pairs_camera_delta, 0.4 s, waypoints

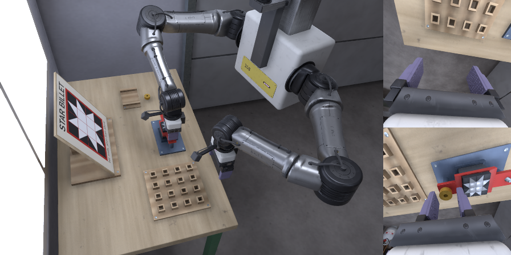R -79 19 1231, -7 66 75, -25 -73 63, 40. L 96 123 1075, -7 66 75, -28 -73 62, 94. Camera 1034, 7 -66 -75

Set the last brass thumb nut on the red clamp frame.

R: position x=-39 y=-83 z=+57 rotation rx=+2.6 ry=-26.5 rz=-29.8 grip=+3 | L: position x=+0 y=+0 z=+0 rotation rx=-0.1 ry=-0.1 rz=-0.3
